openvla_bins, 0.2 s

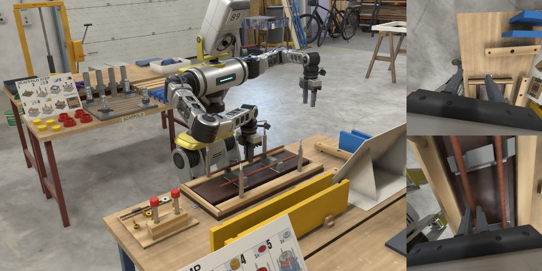R 192 98 1577, 5 92 39, 57 30 -77, 11. L 505 -156 1790, 5 92 38, 35 34 -87, 50. Base. Camera 1604, -5 -92 -39

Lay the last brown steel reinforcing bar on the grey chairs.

129 136 131 128 128 128 1 128 128 128 128 128 128 116 128 128 128
